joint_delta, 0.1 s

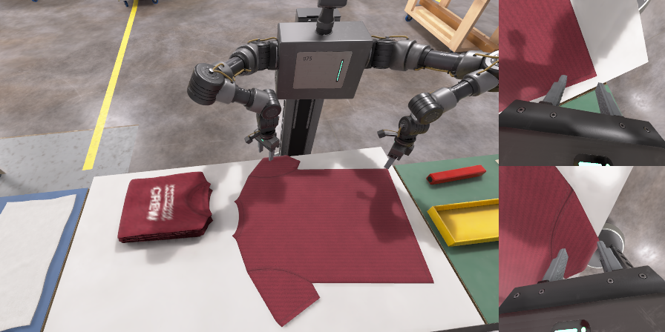R joints 107 30 -123 141 -63 -8 63, 352 -225 89, -1 0 -100, -75 -66 1, 56. L joints 111 45 -126 131 -65 -1 -134, 401 303 97, 0 0 -100, -82 57 0, 55. Torso joints 711. Base. Camera 1098 -256 956, -61 -4 -79, -2 100 -3

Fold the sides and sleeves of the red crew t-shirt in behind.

R474485502510498467440500 L470507502486501478501496 B500500500
